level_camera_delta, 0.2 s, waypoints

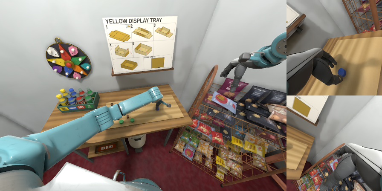R 382 256 354, 0 100 0, 26 0 96, 96, tips 15 -12 123, 21 106 124, 4 106 125. L 107 541 453, -1 100 0, -34 0 -94, 40, tips 15 -20 124, 21 -74 126, 4 -74 126. Base. Camera 594, 0 70 72, 100 0 0

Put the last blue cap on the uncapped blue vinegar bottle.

R500500500 L500508499500500500501t500501500i500500500m500500500 B500500500
